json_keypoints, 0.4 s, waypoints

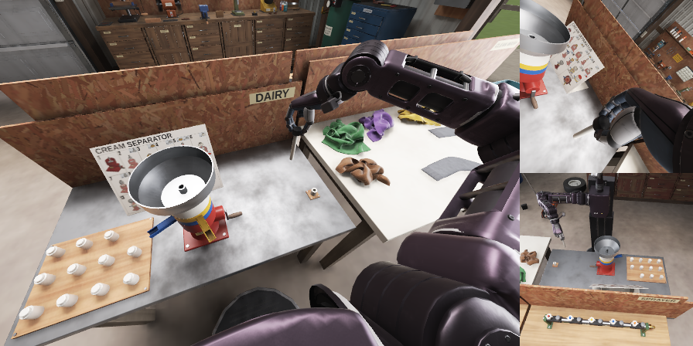R 471 -249 393, 1 0 -100, 88 47 1, 18, tips 13 24 104, 21 56 105, 5 55 105, -9 35 47, -18 35 42. Base. Head -18 50. Camera 124 -27 682, 61 -20 -77, -31 -95 0
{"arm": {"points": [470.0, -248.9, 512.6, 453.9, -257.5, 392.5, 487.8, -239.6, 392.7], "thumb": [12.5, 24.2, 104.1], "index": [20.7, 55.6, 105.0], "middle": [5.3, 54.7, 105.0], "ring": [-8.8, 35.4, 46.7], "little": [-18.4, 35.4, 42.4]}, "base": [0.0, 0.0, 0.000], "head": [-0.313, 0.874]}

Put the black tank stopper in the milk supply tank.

{"arm": {"points": [468.9, -115.9, 580.6, 459.7, -122.0, 460.5, 479.4, -108.6, 460.7], "thumb": [14.0, 40.5, 99.0], "index": [19.1, 46.4, 102.2], "middle": [4.8, 47.1, 101.6], "ring": [-8.9, 35.5, 46.6], "little": [-18.0, 35.4, 42.3]}, "base": [0.0, 0.1, 0.000]}
